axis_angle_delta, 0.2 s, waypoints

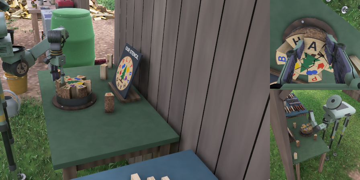R 439 -179 165, 0 0 -100, -49 87 0, 48. Base. Camera 232 -1570 775, 40 80 -44, 90 -43 4

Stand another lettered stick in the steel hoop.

position: 0.0 0.0 -2.0; rotation: -0.80 -0.49 0.35 0.2; gripper: 4.2
base: 0.0 0.0 0.0
